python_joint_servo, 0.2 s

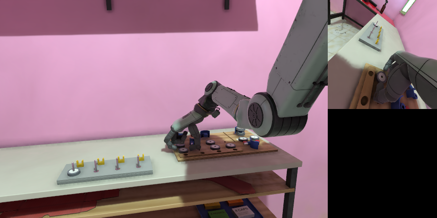R joints 86 24 72 37 -85 -75, 242 -547 13, 2 -1 -100, 98 -20 2, 28, tips 22 23 129, 22 89 130, 8 52 89, -13 48 80. Torso joints 646. Base. Camera 385 254 378, -9 -97 -23, -99 10 -4
arm.servo_j([1.508, 0.413, 1.260, 0.640, -1.491, -1.301])
arm.gripper.move(0.028)
arm.move_thumb(0.022, 0.023, 0.129)
arm.move_index(0.022, 0.089, 0.130)
arm.move_middle(0.008, 0.052, 0.089)
arm.move_ring(-0.013, 0.048, 0.080)
torso.move(0.646)
base.move(0.000, 0.000, 0.000)

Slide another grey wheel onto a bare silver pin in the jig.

arm.servo_j([1.508, 0.415, 1.236, 0.641, -1.474, -1.314])
arm.move_thumb(0.022, 0.024, 0.129)
arm.move_ring(-0.013, 0.048, 0.079)
